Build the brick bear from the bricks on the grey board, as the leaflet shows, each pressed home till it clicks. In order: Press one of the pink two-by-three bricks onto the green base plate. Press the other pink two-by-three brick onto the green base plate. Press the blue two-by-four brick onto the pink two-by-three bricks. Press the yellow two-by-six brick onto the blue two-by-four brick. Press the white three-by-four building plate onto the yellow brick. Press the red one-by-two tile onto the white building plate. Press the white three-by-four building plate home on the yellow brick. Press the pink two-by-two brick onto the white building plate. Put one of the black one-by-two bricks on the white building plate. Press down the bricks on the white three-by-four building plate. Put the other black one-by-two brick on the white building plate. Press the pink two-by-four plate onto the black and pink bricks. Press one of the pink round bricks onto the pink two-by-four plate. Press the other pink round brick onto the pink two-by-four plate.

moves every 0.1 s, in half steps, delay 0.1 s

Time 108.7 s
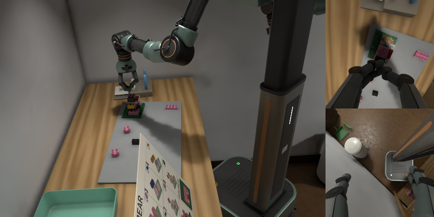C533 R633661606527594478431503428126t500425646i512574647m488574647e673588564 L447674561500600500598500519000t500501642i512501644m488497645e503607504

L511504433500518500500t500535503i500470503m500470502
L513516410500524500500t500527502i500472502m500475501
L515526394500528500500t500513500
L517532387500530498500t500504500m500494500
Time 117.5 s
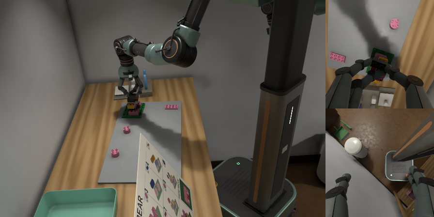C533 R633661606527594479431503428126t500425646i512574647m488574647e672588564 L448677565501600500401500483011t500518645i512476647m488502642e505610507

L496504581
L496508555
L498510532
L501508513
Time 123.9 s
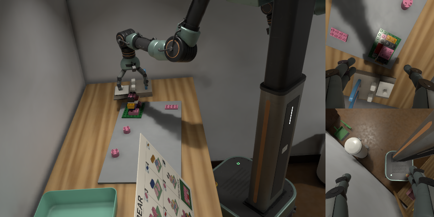C533 R633661606527594478431503428126t500425646i512574647m488574647e672588564 L453676575500600500407500463104t500562646i512440647m488441647e510614518

L600526488500426498500t500494500i500512500m500512500
L604538488500422498500t500494500i500512498m500513496
L602546489500422500500t500492500i500512495m500512493
L598554490500424500500t500492500i500513489m500513487
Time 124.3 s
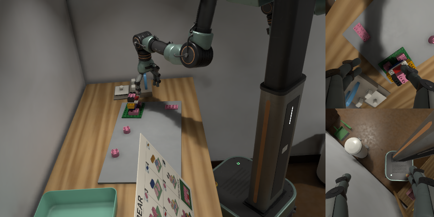C533 R633661606527594478431503428126t500425646i512574647m488574647e672588564 L473682572500600500438500421082t500554645i512454646m488456645e528618513

L589554492500430500500t500491499i500513486m500510487
L577554491500442500500t500491495i500504493m500504493
L557546494500456500500t500491492i500503494m500503496
L536536497500472500500t500490488i500501497
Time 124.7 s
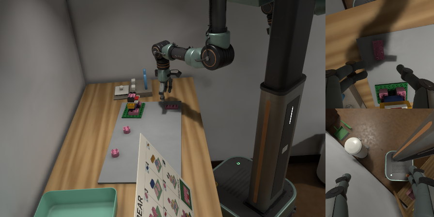C533 R634661606527594479431503428126t500425646i512574647m488574647e672588564 L491694571500600500480500402059t500543643i512467634m488468632e543618513

L517526498500486500500t500490491i500500499m500500499
L507514498t500493499i500503499m500503499
Lt500501500i500501500m500501500
Lt500500496i500501499m500501500
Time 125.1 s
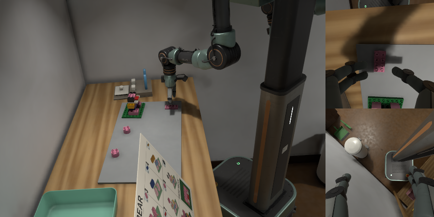C533 R634661606527594478431503428126t500425646i512574647m488574647e672588564 L494698570500600500490500401046t500533634i512469631m488470631e546618514

Lt500500498i500501499m500501500
Lt500495497i500504498m500504499
Lt500499498i500499500m500499500
L498500501
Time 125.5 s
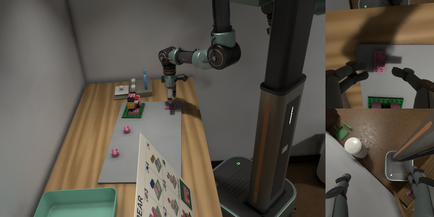C533 R634661606527594478431503428126t500425646i512574647m488574647e672588564 L494698570500600500490500401043t500531631i512471630m488472630e545618514

L495500503
L498500501
hold
hold
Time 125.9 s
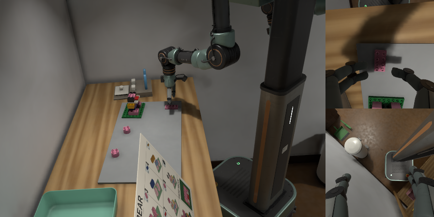C533 R634661606527594478431503428126t500425646i512574647m488574647e672588564 L494698571500600500490500401046t500532629i512469631m488469630e545618514

L500514498502500499500t500497500i500501500m500501500
L500530498504500499500t500494499i500504499m500504499
L499540498t500497500i500501500m500501500
L500540500t500495498i500504499m500504499
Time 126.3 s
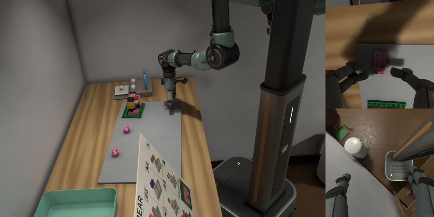C533 R634661606527594479431503428126t500425646i512574647m488574647e673588564 L494704570501600502490502401040t500528629i512471630m488471630e544618514

L500532500t500499500i500501500m500501500
L500522500t500497499i500503499m500503499
Lt500502501i500500501m500500501
hold
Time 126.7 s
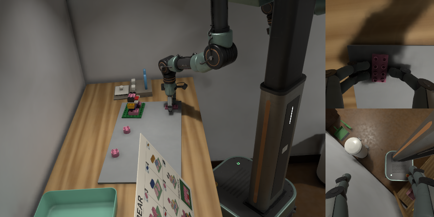C533 R634661606527594478431503428126t500425646i512574647m488574647e673588564 L494709570501600502489502401036t500526629i512473630m488473630e543618516

hold
hold
hold
L500500500t500496500i500504500m500504500
Lt500495500i500505500m500505500
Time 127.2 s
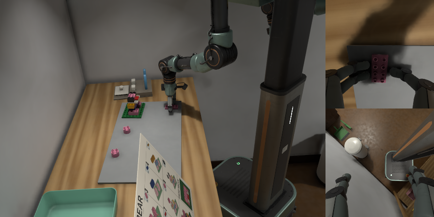C533 R634661606527594478431503428126t500425646i512574647m488574647e672588564 L494709570500600502490502401037t500528629i512473631m488473631e543618516

Li500505500m500505500
Lt500497500i500505500m500505500
Li500505500m500505500
Lt500498500i500505500m500505500
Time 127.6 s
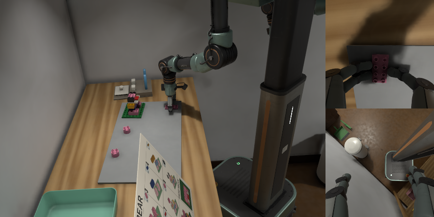C533 R634661606527594478431503428126t500425646i512574647m488574647e672588564 L494709571500600502490502401027t500523630i512479631m488479631e543618516

Lt500501499i500501499m500501499
Lt500499498i500502498m500502498
hold
Lt500497499i500503499m500503499
Lt500497500
L500492500m500502500
L500482500
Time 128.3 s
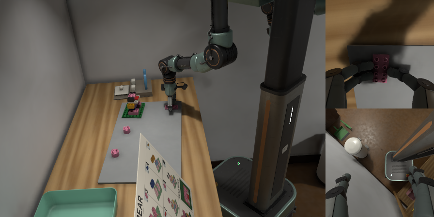C533 R634661606527594478431503428126t500425646i512574647m488574647e672588564 L494708570501600502490502401025t500523629i512480630m488481630e543618516

L498464500500496500500t500496499i500503500m500503500
L490444499502490500500i500504499m500504499
L467428500502468500500t500495498
L441422497500444500500t500494497i500505498m500505498
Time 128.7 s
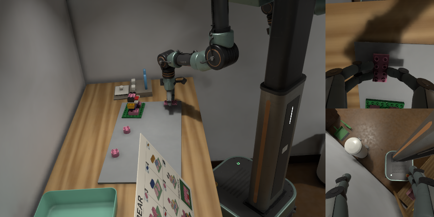C533 R634661606527594478431503428126t500425646i512574647m488574647e672588564 L491698570500600503500503400025t500523630i512481631m488481631e542618512

L418430498500426500500
L406442497500414500500t500493497i500506498m500506498
L404456496500410498500
L402464496500406498500t500491496i500507497m500507497
